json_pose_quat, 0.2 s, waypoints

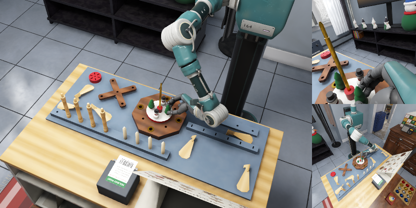R 489 -207 886, 28 -72 -64, -90 -43 8, 14, tips 16 34 124, 23 63 125, 7 63 125, -10 43 56, -22 42 50. Base. Camera 1282 65 1948, -58 -25 -78, -40 92 1
{"arm": {"position": [0.489, -0.207, 0.886], "rotation": [0.256, 0.773, -0.471, 0.338], "gripper": 0.014, "thumb": [0.016, 0.034, 0.124], "index": [0.023, 0.063, 0.125], "middle": [0.007, 0.063, 0.125], "ring": [-0.010, 0.043, 0.056], "little": [-0.022, 0.042, 0.050]}, "base": [0.000, 0.000, 0.000]}

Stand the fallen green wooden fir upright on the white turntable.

{"arm": {"position": [0.489, -0.206, 0.884], "rotation": [0.267, 0.770, -0.466, 0.344], "gripper": 0.000, "thumb": [0.016, 0.046, 0.120], "index": [0.023, 0.056, 0.123], "middle": [0.006, 0.056, 0.123], "ring": [-0.010, 0.044, 0.056]}}
